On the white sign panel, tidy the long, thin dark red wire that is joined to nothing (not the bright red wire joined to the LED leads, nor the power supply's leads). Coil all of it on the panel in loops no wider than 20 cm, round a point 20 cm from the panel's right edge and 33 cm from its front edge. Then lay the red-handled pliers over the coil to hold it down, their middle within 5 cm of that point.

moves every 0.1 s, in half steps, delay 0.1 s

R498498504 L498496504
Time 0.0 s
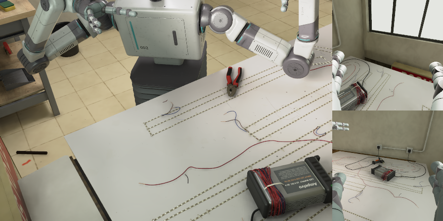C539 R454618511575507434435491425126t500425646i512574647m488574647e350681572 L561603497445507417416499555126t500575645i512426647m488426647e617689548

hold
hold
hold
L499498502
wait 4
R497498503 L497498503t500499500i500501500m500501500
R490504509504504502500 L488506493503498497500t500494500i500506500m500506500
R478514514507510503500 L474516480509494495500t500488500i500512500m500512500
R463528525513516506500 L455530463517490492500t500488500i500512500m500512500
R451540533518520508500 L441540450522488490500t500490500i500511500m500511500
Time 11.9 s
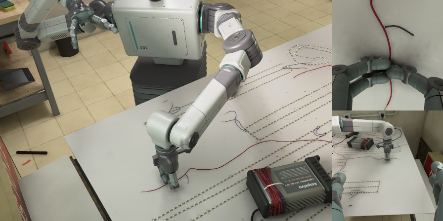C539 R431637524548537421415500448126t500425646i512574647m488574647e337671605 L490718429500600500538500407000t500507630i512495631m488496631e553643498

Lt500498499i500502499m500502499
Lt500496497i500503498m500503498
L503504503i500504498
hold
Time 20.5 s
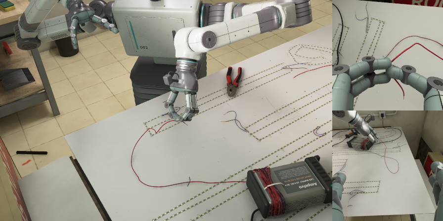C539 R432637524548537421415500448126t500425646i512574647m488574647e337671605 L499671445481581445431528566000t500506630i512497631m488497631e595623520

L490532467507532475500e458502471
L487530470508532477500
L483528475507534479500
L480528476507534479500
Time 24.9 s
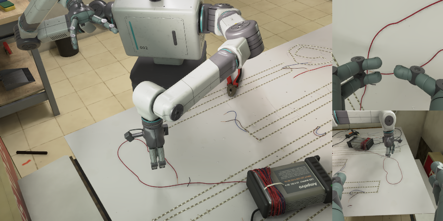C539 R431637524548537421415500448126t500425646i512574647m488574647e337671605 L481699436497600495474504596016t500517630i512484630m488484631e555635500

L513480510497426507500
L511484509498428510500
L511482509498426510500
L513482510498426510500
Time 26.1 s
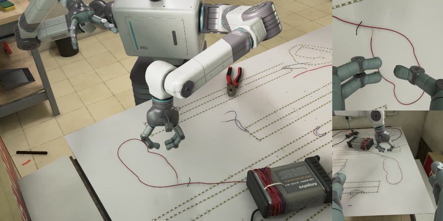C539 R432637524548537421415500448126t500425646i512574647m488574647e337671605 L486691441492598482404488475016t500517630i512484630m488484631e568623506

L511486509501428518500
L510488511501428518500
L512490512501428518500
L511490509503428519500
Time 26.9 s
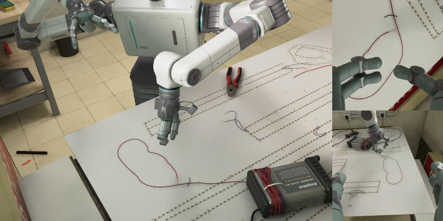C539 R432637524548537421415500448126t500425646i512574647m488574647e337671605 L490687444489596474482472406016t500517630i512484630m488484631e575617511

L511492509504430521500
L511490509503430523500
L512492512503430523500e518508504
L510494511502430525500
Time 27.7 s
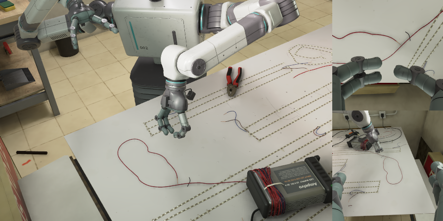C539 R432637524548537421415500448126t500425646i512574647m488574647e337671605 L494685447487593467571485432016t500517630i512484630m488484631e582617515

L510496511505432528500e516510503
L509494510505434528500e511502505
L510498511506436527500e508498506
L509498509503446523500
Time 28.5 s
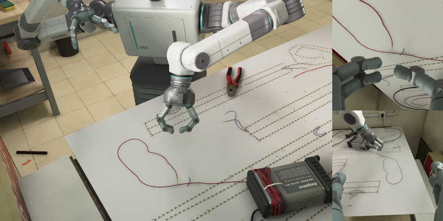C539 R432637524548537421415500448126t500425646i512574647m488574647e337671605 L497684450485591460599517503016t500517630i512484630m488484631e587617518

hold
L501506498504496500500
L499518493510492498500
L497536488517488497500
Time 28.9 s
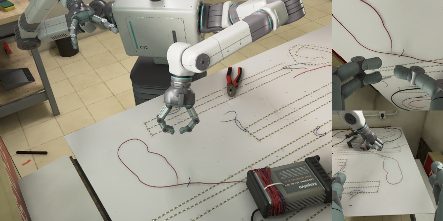C539 R432637524548537421415500448126t500425646i512574647m488574647e337671605 L497686449487592463598517507016t500517630i512484630m488484631e586618516

L495548482522484494500
L494558478527482494500
L494560478527480494500
L494562478528478495500
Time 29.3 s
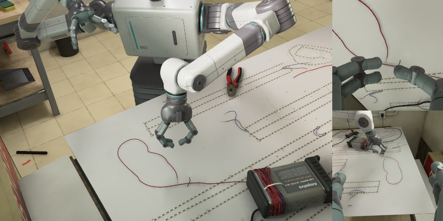C539 R432637524548537421414500448126t500425646i512574647m488574647e337671605 L496696445493597477597511519016t500517630i512484630m488484631e579621511

L494560478528478495500
L496558479526482496500
L497554483521484496500
L500542491512490497500
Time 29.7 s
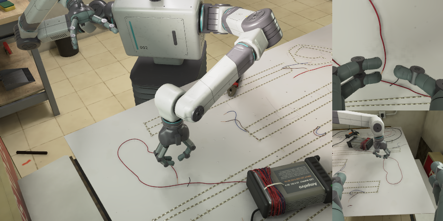C539 R432637524548537421414500448126t500425646i512574647m488574647e337671605 L495710441499600497593502536016t500517630i512484630m488484631e566631503

L502536496507494499500
L503530499
L502528501e487512494
L501514503e490502498
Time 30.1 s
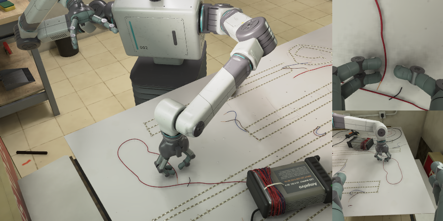C539 R432637524548537421415500448126t500425646i512574647m488574647e337671605 L495718440500600501592500538016t500517630i512484630m488484631e563635501

L501502503e493504497
hold
Lm500499501
Li500499501
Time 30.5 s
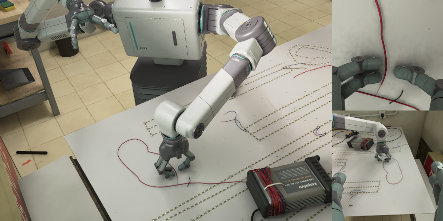C539 R432637524548537421415500448126t500425646i512574647m488574647e337671605 L495718440500600500592500538015t500517629i512485630m488485630e563635501

Lt500497501i500502501m500502501
Lt500495501i500504501m500504501
Lt500495500i500505500m500505500
Lt500496500i500505500m500505500
Lt500497500i500505500m500505500
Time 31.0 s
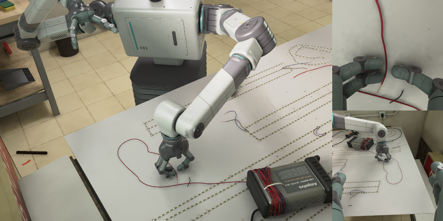C539 R431637524548537421415500448126t500425646i512574647m488574647e337671604 L494718440500600500592500538007t500512629i512488630m488488630e563635501

Lt500497500i500505500m500505500
Lt500497500i500505500m500505500
Lt500497500i500505500m500505500
Lt500496501i500504501m500504501
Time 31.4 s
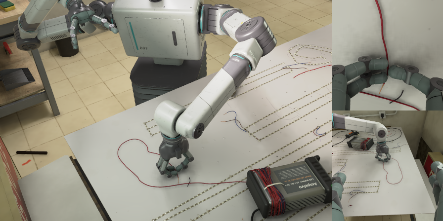C539 R432637524548537421415500448126t500425646i512574647m488574647e337671604 L495718440500600500592500538000t500509629i512494630m488494630e563635501

Li500504501m500504501
Lt500496500i500504500m500504500
Lt500500499i500501499m500501499
Lt500497498i500503498m500503498
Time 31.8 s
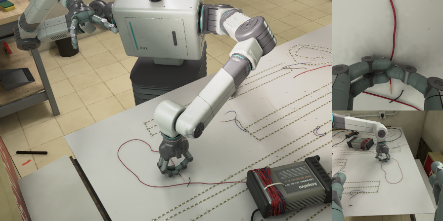C539 R432637524548537421415500448126t500425646i512574647m488574647e337671604 L495718440500600500592500538000t500507630i512497631m488497631e563634501

Lt500496498m500503498
Lt500496498
hold
hold
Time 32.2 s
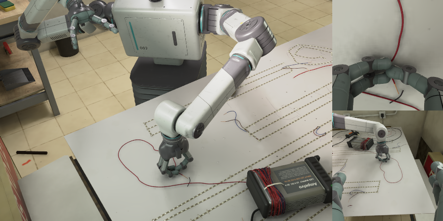C539 R432637524548537421415500448126t500425646i512574647m488574647e337671604 L495718440500600500592500538000t500506629i512497631m488497630e563635501

L503486503
L503472503497500501500
L502460501493500501500i500503498
L502456501489500504500
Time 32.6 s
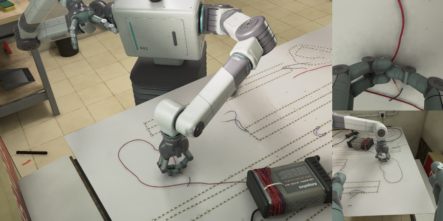C539 R432637524548537421415500448126t500425646i512574647m488574647e337671604 L495715440500600499592501538000t500506629i512497631m488497631e564632502

L498450499484500506500
L495444496482500507500
L491434491476502509500
L488424488472502509500
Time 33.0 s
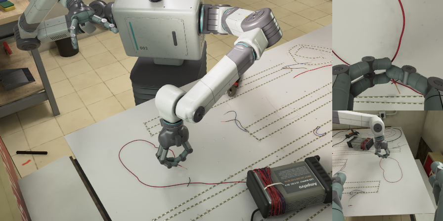C539 R432637524548537421415500448126t500425646i512574647m488574647e337671605 L494705439496599488592509538000t500506629i512497631m488497631e569627505

L484412486467502511500
L482408486466502513500
L481404483463502514500e521462527
L479402482462502516500e516464524
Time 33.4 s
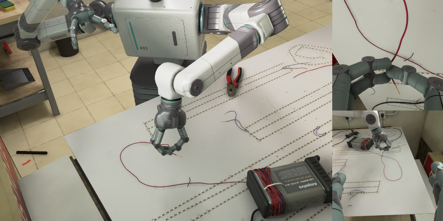C539 R432637524548537421415500448126t500425646i512574647m488574647e337671604 L490687435487593465591525532000t500506629i512497631m488497631e574619511

L478396481463504514500e511464525
L476390481463504514500e508470521
L474390480466504513500e497472516
L472388479468504512500
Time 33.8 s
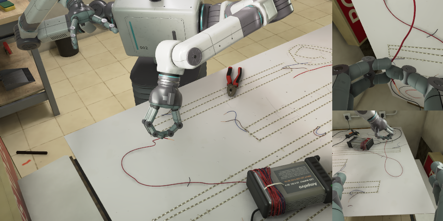C539 R432637524548537421415500448126t500425646i512574647m488574647e337671605 L485666430477579443589541521000t500506629i512497631m488498631e577611516

L469388480476504509500
L469388480482504507500
L468386479487504505500
L469388482490506502500
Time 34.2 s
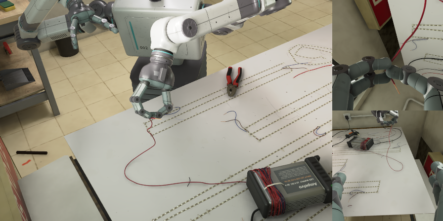C539 R432637524548537421415500448126t500425646i512574647m488574647e337671605 L478643425471567432586549512000t500506629i512497631m488498631e573607517

L467388485493506501500
L466390487496506500500
L465394489498506499500
L465396491498506499500
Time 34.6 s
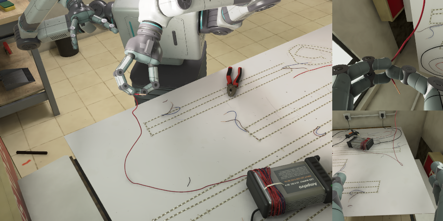C539 R432637524548537421415500448126t500425646i512574647m488574647e337671605 L471621422468565431587550506000t500506629i512497631m488498631e562604516

L467406496496506498500
L467414501496508498500
L467422505497508497500
L469432510499508497500
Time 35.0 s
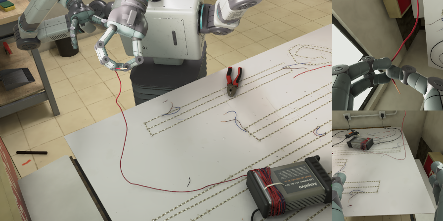C539 R431637524548537421414500448126t500425646i512574647m488574647e337671605 L463602420465565432587548501000t500506629i512497631m488498631e548601516

L471446516499508497500
L472456523496508498500
L474472530496508498500
L478484536497510497500
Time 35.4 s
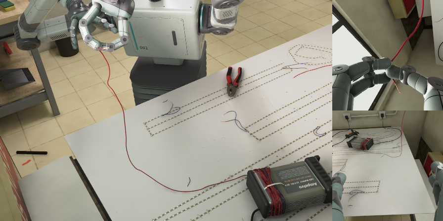C539 R431637524548537421415500448126t500425646i512574647m488574647e337671605 L457593423463565433588547496000t500506629i512497631m488498631e541600518

L481500544494514493500e510490507
L482512551492520488500e525490507
L487522553489524484500
L490528557487528481500
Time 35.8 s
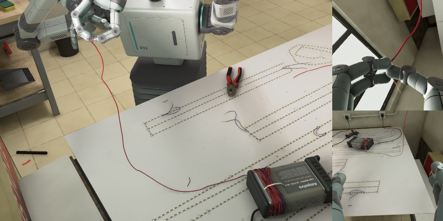C539 R431637524548537421415500448126t500425646i512574647m488574647e337671605 L452593431460564435590542486000t500506629i512497631m488498631e543597520

L495534555486528478500
L498532554486526478500
L502520536491518485500
L502506516
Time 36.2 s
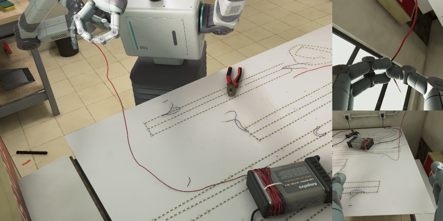C539 R431637524548537421415500448126t500425646i512574647m488574647e337671605 L450600443457564436590524463000t500506629i512497631m488498631e554596521

hold
hold
hold
hold
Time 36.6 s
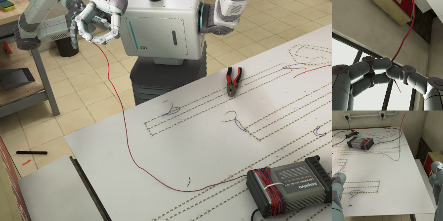C539 R431637524548537421415500448126t500425646i512574647m488574647e337671605 L450601444457564437590523462000t500506629i512497631m488498631e554596521

L505496502
L507496503
hold
L504496502
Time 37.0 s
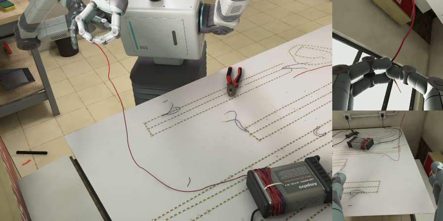C539 R431637524548537421415500448126t500425646i512574647m488574647e337671605 L450601444457564437590523462000t500506629i512497631m488498631e554596521

hold
hold
L505512524493512490500
L509528543487524481500
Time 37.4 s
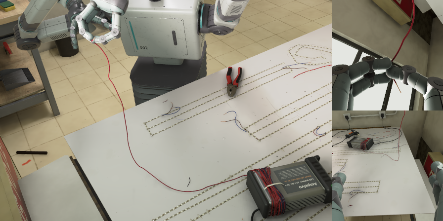C539 R431637524548537421415500448126t500425646i512574647m488574647e337671605 L450601444457564437589523461000t500506629i512497631m488498631e555596521

L515532555482528477500
L521532555482528477500
L527530553482526477500
L535532550483526475500e549520498
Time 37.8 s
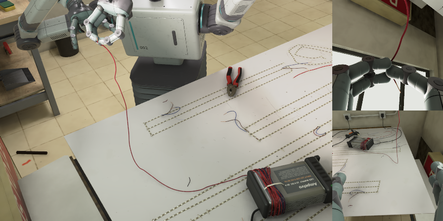C539 R432637524548537421415500448126t500425646i512574647m488574647e337671605 L453608454455564438582503443000t500506629i512497631m488498631e565597523

L543532545483526473500e550524496
L548532539483526473500e550532491
L552528532482524472500e549532493
L554528526482522472500e547530497
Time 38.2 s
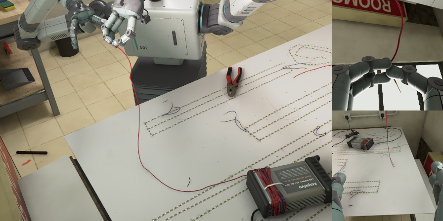C539 R431637524548537421415500448126t500425646i512574647m488574647e337671605 L460614462455564438571483431000t500506629i512497631m488498631e574601523

L555528520482522472500
L556528516480522471500
L555526509481520470500
L557526504481520470500e538534499
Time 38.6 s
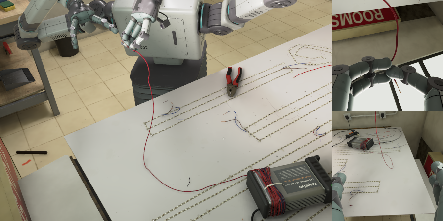C539 R432637524548537421415500448126t500425646i512574647m488574647e337671605 L471620466458564436553461425000t500506629i512497631m488498631e584606524

L556528496483520469500e535538496
L554528491483518469500
L550526485483518469500
L548524480483518469500
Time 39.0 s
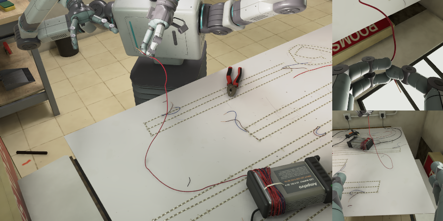C539 R432637524548537421415500448126t500425646i512574647m488574647e337671605 L482627465463564433532441426000t500506629i512497631m488498631e592613524

L546528474484518467500
L544528469484518467500
L540528465486520468500
L535526461486520468500
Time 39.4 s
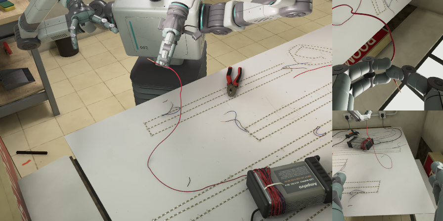C539 R432637524548537421415500448126t500425646i512574647m488574647e337671605 L491632460468564430508428431000t500506629i512497631m488498631e598617526

L529526458486520468500
L525528454486520468500
L520528450488520468500e495506491
L514526449488522468500e491504490
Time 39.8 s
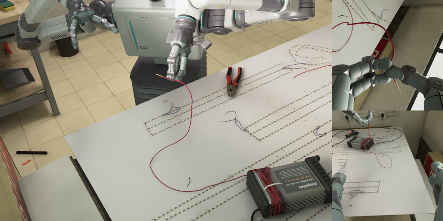C539 R432637524548537421415500448126t500425646i512574647m488574647e337671605 L498640450473564428477423440000t500506629i512497631m488498631e599621525

L506528448488524468500e481502483
L498532445490524469500
L490530443490524469500
L485530445490526469500
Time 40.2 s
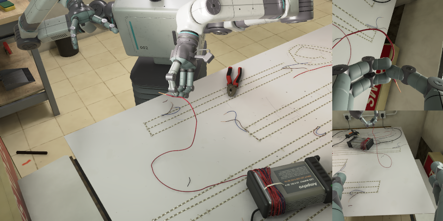C539 R432637524548537421415500448126t500425646i512574647m488574647e337671605 L499646438476564428451427452000t500506629i512497631m488498631e596622521

L477530448491526472500
L472530448492528473500
L467528455494528473500
L462530462495528472500
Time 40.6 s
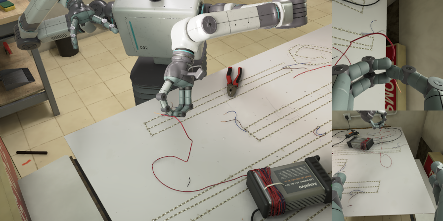C539 R432637524548537421415500448126t500425646i512574647m488574647e337671605 L494653427475566429429437467000t500506629i512497631m488498630e588623515

L455530467497530472500
L452530475501530474500
L451528483502530475500e439502471
L449528491502530475500
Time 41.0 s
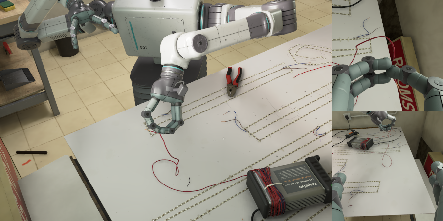C539 R432637524548537421414500448126t500425646i512574647m488574647e337671605 L486659421474569433415451482000t500506629i512497631m488498630e580624510

L448526499502532475500
L447530505504532476500
L449528511504532476500
L452528516504532476500
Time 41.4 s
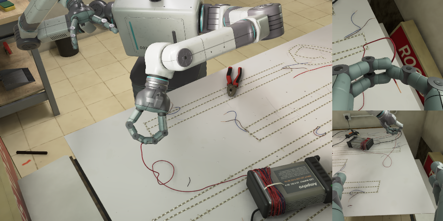C539 R432637524548537421414500448126t500425646i512574647m488574647e337671605 L475665420473576441405467501000t500506629i512497631m488498630e569625506

L455528524503534477500
L459528528504534480500
L464530532505534478500
L469528535505534478500
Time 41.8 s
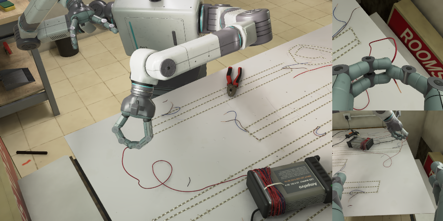C539 R431637524548537421415500448126t500425646i512574647m488574647e337671605 L464673424473583451405485526000t500506629i512497631m488498630e559628502

L474528539504534480500
L480528541504534480500
L488528543504534480500
L491528544504536480500
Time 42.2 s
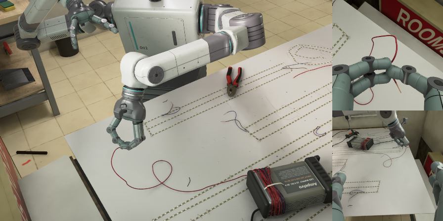C539 R431637524548537421415500448126t500425646i512574647m488574647e337671605 L458679432476588460412497548000t500506629i512497631m488498630e555629501

L498530545504536480500
L502528545504536480500
L507528543504536480500
L511526540504536482500
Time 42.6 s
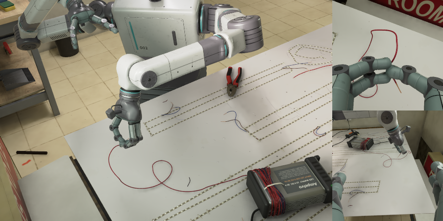C539 R431637524548537421415500448126t500425646i512574647m488574647e337671605 L458686441479593468428507569000t500506629i512497631m488498630e555631501

L514528539505536483500e499508497
L517528536505534483500e501508498
L521528531505536483500e499508497
L523526528505536485500e502512496
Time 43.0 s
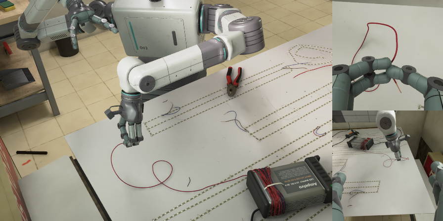C539 R431637524548537421415500448126t500425646i512574647m488574647e337671605 L460693449484596476449513585000t500506629i512497631m488498630e556632501

L524524524506538485500
L526526520506538485500
L526526516506538487500
L527526514506538487500
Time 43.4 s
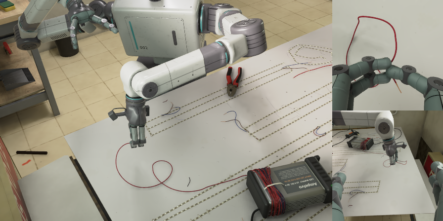C539 R431637524548537421415500448126t500425646i512574647m488574647e337671605 L465698453489598483474513596000t500506629i512497631m488498630e558635500

L528524510507536488500
L532522507507536488500
L531520503507532490500
L532520501506532492500
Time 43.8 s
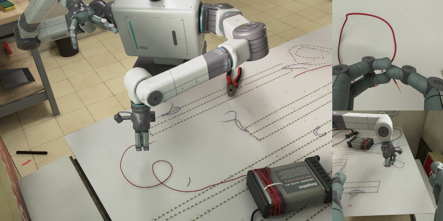C539 R431637524548537421415500448126t500425646i512574647m488574647e337671605 L471704455494599490501510600000t500506629i512497631m488498630e560638500

L529520498508528492500
L528518497507528494500
L524518495507526494500
L521516496506524496500
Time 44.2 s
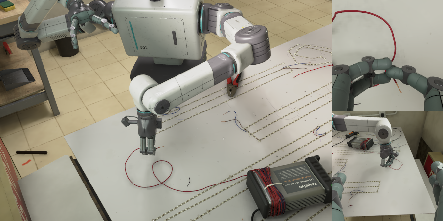C539 R431637524548537421415500448126t500425646i512574647m488574647e337671605 L476708454498600496522504597000t500506629i512497631m488498630e561641499

L514514498503522497500
L510512498503520497500
L506506501
L504502502500504500500
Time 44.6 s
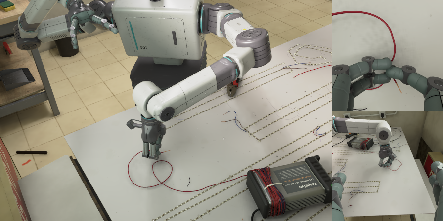C539 R432637524548537421415500448126t500425646i512574647m488574647e337671605 L479711454500600499535501594000t500506629i512497631m488498630e561642499

hold
hold
L501496503500500500500
hold
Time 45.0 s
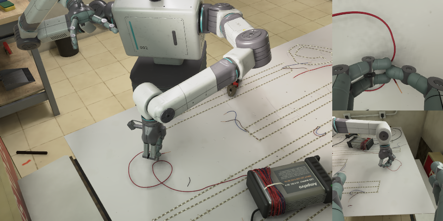C539 R432637524548537421415500448126t500425646i512574647m488574647e337671605 L479712454500600499537501593000t500506629i512497631m488498630e561643499

Lt500498499i500502499m500501499
Lt500503500i500496500m500495500
Lt500509501i500490500m500489500
Lt500511500i500488500m500487500
Lt500508500i500490500
